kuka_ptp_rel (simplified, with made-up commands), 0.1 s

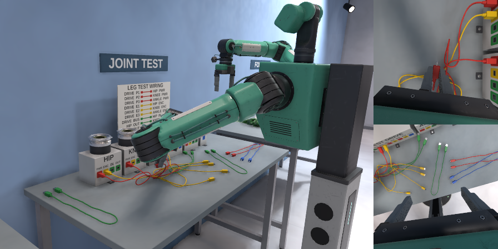R joints 118 33 -97 110 -66 90 -104, 492 -100 390, 0 0 -100, 0 -100 0, 110. L joints 49 53 -64 117 52 -112 144, 486 334 87, 0 39 -92, 100 -2 0, 14. Torso joints 694. Camera -418 1121 537, 67 -71 -22, -72 -70 4

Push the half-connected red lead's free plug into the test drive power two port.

R: PTP_REL {A1 -0.05, A2 0.01, A3 -0.04, A4 0.06, A5 -0.07, A6 -0.07, A7 0.03}
L: PTP_REL {A1 2.34, A2 -2.19, A3 -3.07, A4 -0.29, A5 -1.28, A6 1.79, A7 -5.31}
L: GRIP(0.0)
SET_torso({t1 0.8})
